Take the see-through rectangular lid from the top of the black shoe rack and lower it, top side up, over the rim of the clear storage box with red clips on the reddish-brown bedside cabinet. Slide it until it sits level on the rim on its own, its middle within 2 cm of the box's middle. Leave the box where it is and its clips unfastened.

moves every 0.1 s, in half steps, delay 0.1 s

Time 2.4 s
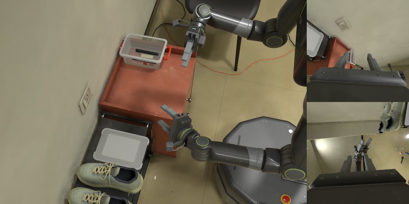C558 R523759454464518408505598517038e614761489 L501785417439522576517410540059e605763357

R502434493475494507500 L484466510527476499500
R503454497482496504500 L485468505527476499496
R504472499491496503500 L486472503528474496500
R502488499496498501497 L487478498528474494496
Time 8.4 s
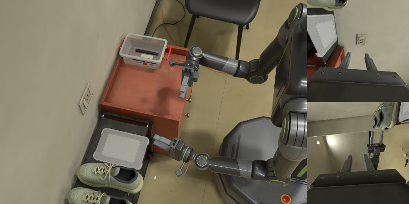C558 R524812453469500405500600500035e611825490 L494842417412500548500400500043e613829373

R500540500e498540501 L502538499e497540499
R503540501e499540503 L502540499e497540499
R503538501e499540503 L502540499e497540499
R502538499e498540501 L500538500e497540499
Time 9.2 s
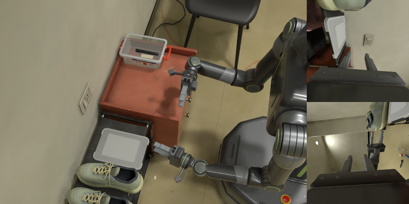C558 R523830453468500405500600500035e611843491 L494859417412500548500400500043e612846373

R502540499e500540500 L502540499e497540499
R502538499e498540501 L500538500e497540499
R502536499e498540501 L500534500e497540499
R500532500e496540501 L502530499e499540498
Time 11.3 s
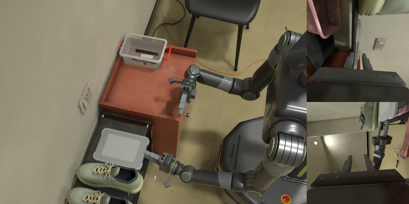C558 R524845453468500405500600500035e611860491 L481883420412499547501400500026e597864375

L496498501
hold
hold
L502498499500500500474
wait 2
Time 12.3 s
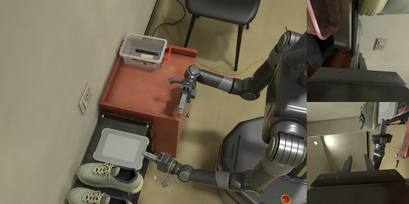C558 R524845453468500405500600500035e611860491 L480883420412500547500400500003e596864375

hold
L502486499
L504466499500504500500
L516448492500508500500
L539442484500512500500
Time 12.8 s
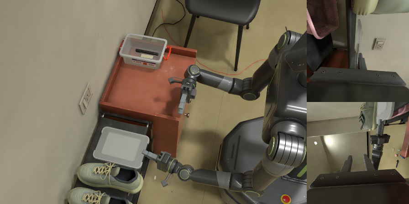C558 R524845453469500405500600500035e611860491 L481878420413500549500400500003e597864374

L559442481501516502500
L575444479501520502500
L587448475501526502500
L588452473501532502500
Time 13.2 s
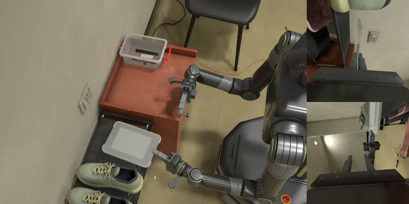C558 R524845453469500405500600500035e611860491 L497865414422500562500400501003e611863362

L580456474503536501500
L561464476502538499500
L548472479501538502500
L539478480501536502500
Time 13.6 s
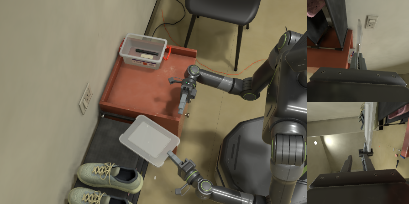C558 R524845453469500405500600500035e611860491 L510858409439500579500400500003e615860347

L535480479501536502500
L535480479500538500500
L534480477500538500500
L536478476501536502500
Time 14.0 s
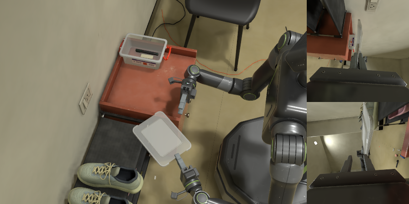C558 R524845453469500405500600500035e611860491 L518854404464500593500400500003e609854332

L536480476501536502500
L537480478500536500500
R501498502 L536480476500538500500
L538480476502540499500
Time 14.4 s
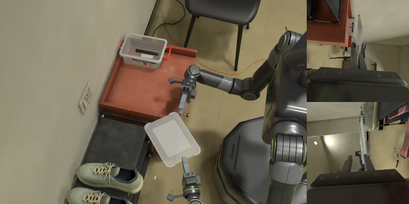C558 R524845453469500405500600500035e611860491 L527850398494501600500400501004e600846320

L536480476502540499500
L534480477501538502500
L529484479501532502500
L522488486500522500500
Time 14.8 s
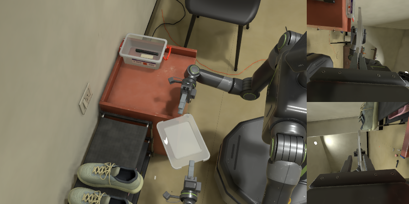C558 R523845453469500405500600500035e611860491 L534846392521500598501400500003e592843318

L516490490500514500500
hold
hold
hold
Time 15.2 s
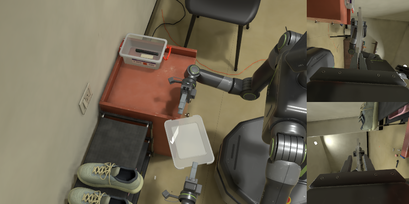C558 R523845453469500405500600500035e611860491 L536845391527500596500400500003e591843318

hold
hold
L503500503
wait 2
R492500490500494500500
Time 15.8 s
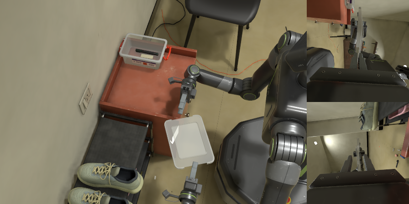C558 R523845453469500405500600500035e611860491 L536845391527500596500400500003e591843318

R482500479500490500497
R476500475498488501500
R476500475499488503500
R476500475501488502500
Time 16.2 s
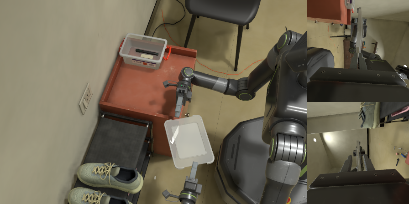C558 R519846449476499403500600499032e605858489 L536845391527500596500400500003e591843318

R476500475500488500496
R476500475500486500500
R477500476500486500500
R479500478500488500500
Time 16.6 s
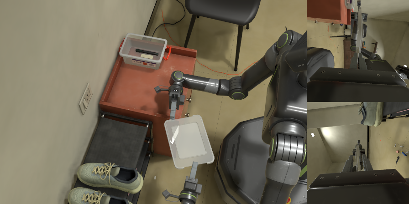C558 R513846443486499401499600499028e595854488 L536845391527500596500400500003e591843318

R483500481501490502500
R490498489
R499498498500500500497
R503498501500500500497
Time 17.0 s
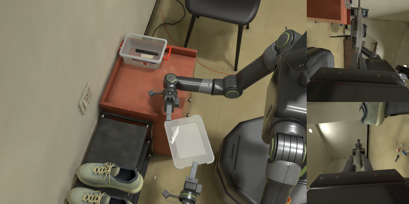C558 R510846439492499400499600499028e587849487 L536845391527500596500400500003e591843318

R503498501500500500500
hold
R501500502500500500475
hold
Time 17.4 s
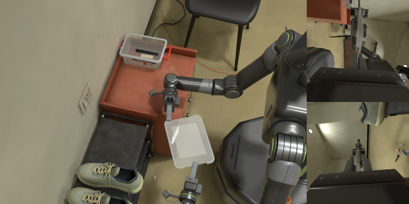C558 R510846439492499400499600499011e587849487 L536845391527500596500400500003e591843318

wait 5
L501498502500500500523
hold
R502498499
hold
hold
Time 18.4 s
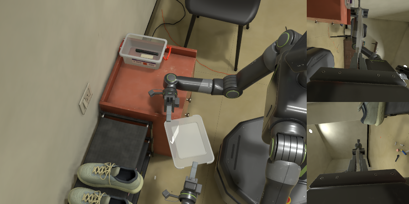C558 R510846440492499400499600499009e587849487 L536845391527500596500400500005e591843318

hold
hold
hold
L501498496500500500511
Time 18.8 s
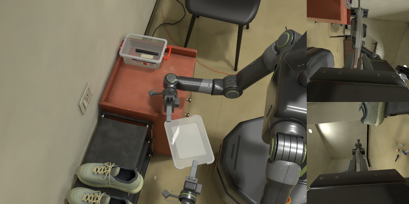C558 R510846439492499400499600499009e587849487 L536845391527500596500400500026e591843318

L496498478
R501498504500502500500 L491498457500500500540
R502498516500508500500 L484498438500500500540
R501500532500516500500 L480498426500500500540
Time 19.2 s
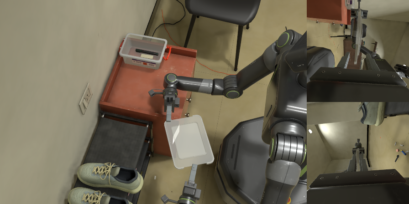C558 R510846440491499400499600499009e588849487 L534845384527500596500400500058e590840315

R500500547497524499500 L484498438500500500540
R499500558497530499500 L491498457500500500533
R498498566500532500500 L497498480
R498500571500534500500 L501498496
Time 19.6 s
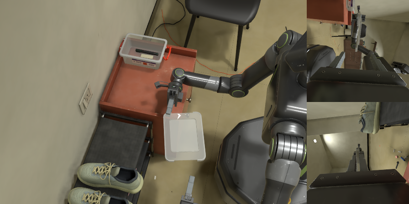C558 R510847453468500405499600500009e599855493 L530845372527500596500400500094e587834309

R500500570500536500500
R500500570500536500500
R498500573498536501500
R499502575498536501500
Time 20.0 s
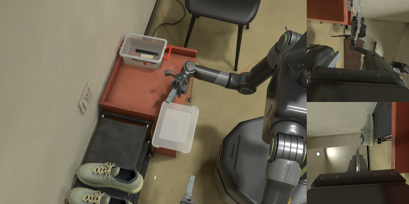C558 R509847469444500417500600500009e611859499 L531845372527500596500400500110e587834309

R501502574500536500500
R500500572499536498500
R501500574499534498500
R501500574500534500500
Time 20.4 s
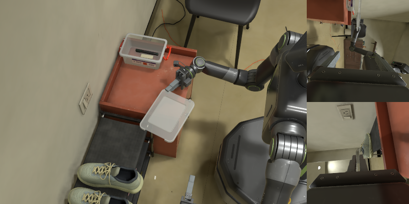C558 R509847483426501433501600500009e619861503 L531845372527500596500400500110e587834309

R501500574500536500500
R503500575500536500500
R503500575498536501500
R503502575498536501500
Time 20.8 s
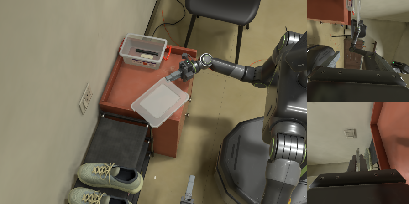C558 R510848502409501459501600500009e630861509 L531845372527500596500400500110e587834309

R503502575500536500500
R504500577500536500500
R504500577500536500500
R504502577500536500500
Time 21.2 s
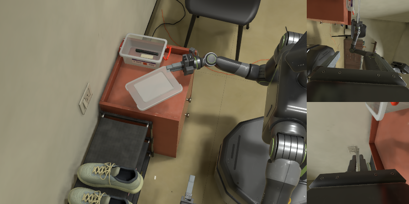C558 R510848517402501481502600500009e634861511 L531845372527500596500400500110e587834309

R506502576500536500500
R507502578500536500500
R507504578500534500500
R509508578500532500500
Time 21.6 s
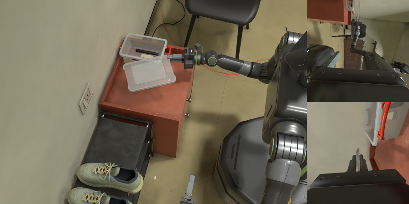C558 R512849536401502511502600500009e637860514 L531845372527500596500400500110e587834309

R509512580500530500500
R509514584499530498500
R509516584500528500500
R509516580500526500500
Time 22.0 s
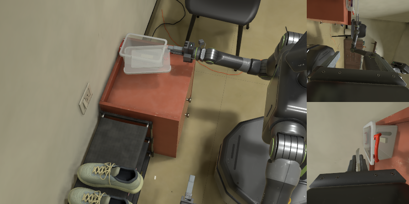C558 R514851551405502530502600500009e637858518 L531845372527500596500400500110e587834309

R509516578500526500500
R508516576500524500500
R508514565500520500500
R509510548500516500500
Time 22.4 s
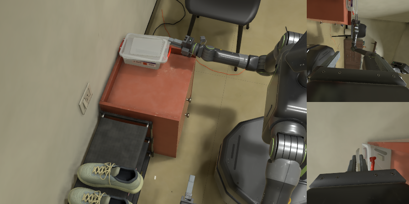C558 R516855568411502546502600500009e635856523 L531845372527500596500400500110e587834309

R505504526
hold
hold
hold
R497506499497502499500
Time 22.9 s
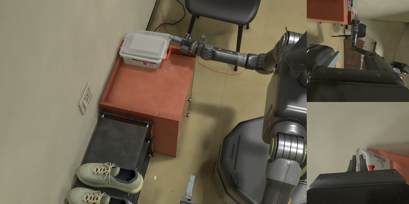C558 R516856573414502550503600500009e634855524 L531845372527500596500400500110e587834309

R495512498495502498500
R497512497
R499510498500502500540
R502506499500500500540
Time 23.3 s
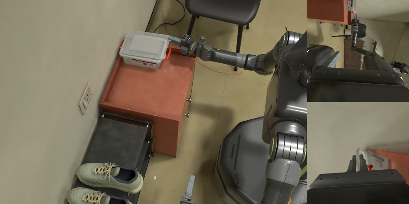C558 R515858572414504551504600498009e633856523 L531845372527500596500400500110e587834309

R503502501500500500540
R503500501500500500540
R500500500
hold
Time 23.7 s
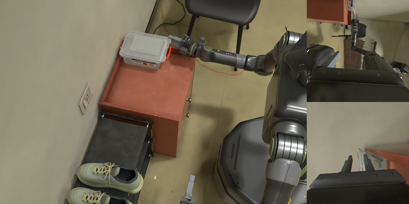C558 R516859572414504552504600498041e633856523 L531845372527500596500400500110e587834309

hold
hold
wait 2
R517498500
R530496500501498502500
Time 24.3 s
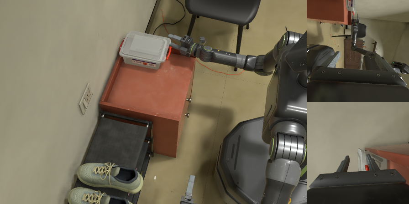C558 R515859572414504551504600498052e632856523 L531845372527500596500400500110e587834309

R524488502
R507478502
R496484499
R487494498
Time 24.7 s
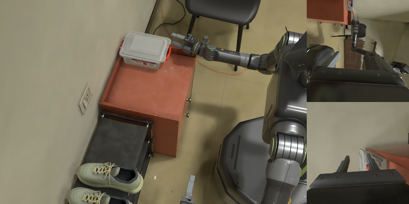C558 R519857572414504551503600498052e637855524 L531845372527500596500400500110e587834309

R484500497
R483498495
R485498495
R486500497
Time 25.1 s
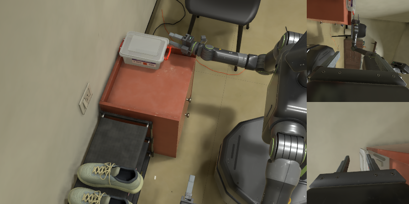C558 R516856571414503551503600498052e634856524 L531845372527500596500400500110e587834309

hold
hold
hold
R516494497501500502500
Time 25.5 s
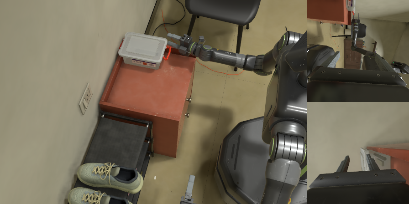C558 R514856571414504551503600498052e632856523 L531845372527500596500400500110e587834309

R530486494501500504516
R542476493501500504500
R548466491501500504540
R543458491501500504540
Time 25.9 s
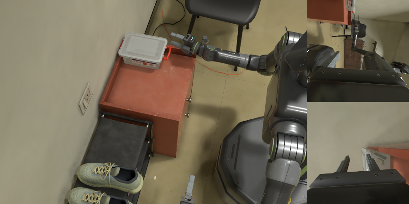C558 R520854570414502551501600499052e638856523 L531845372527500596500400500110e587834309

R533454492501500502540
R524462496501500502528
R516474497
R508488499500500500500
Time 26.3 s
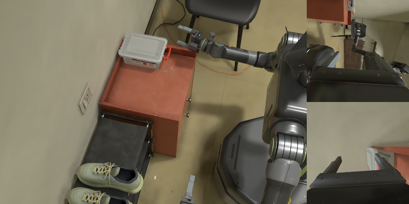C558 R527845568414500551500600500109e646854526 L531845372527500596500400500110e587834309

hold
hold
hold
R502498499
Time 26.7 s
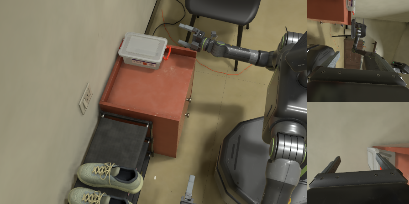C558 R528843568414500551500600500109e647854527 L531845372527500596500400500110e587834309

hold
hold
hold
hold
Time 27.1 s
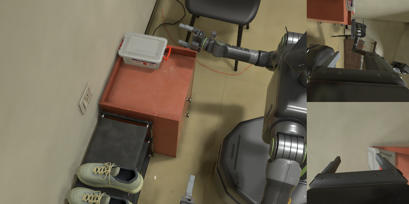C558 R528843568414500551500600500109e647854527 L531845372527500596500400500110e587834309

hold
hold
hold
hold
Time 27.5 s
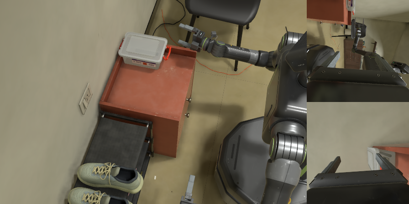C558 R528843568414500551500600500109e647854527 L531845372527500596500400500110e587834309

done
